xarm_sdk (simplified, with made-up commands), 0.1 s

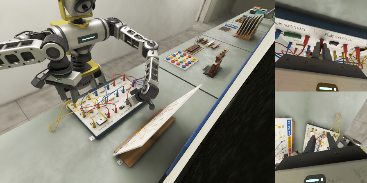R 346 -259 1045, 0 -1 -100, -87 -50 0, 38. L 403 31 865, -60 1 -80, -2 -100 0, 11. Base. Camera 779 -411 1470, -44 60 -67, 74 66 11
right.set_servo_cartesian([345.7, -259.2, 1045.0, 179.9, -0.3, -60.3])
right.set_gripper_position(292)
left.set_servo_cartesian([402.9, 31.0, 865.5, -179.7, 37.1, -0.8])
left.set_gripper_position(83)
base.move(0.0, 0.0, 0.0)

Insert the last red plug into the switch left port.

right.set_servo_cartesian([345.9, -259.2, 1044.9, 179.8, -0.3, -60.3])
left.set_servo_cartesian([402.9, 31.0, 857.5, -179.7, 37.1, -0.8])
left.set_gripper_position(0)
base.move(0.0, 0.1, 0.0)
